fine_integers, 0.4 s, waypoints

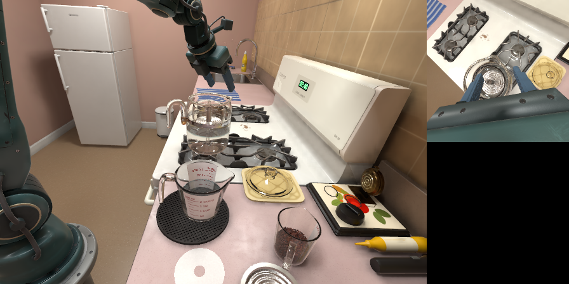R 503 40 1172, 61 5 -79, 8 -100 0, 65. Camera 48 -372 1308, 64 60 -47, 70 -71 5
50264,4021,117198,-29412,-1164,-10137,6497

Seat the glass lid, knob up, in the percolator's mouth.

50171,-7373,113396,-30560,2263,-8649,6514
